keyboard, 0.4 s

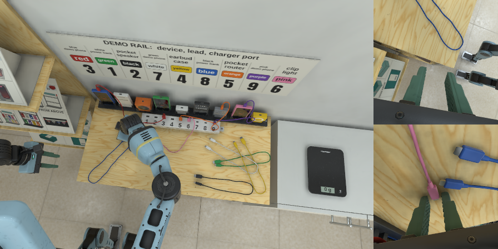R -311 1108 312, -42 90 10, -24 0 -97, 20. L -532 965 149, 41 91 1, 1 0 -100, 30. Base. Camera 1123, 0 95 30, 100 0 0

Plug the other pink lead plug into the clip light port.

R> d4 f1
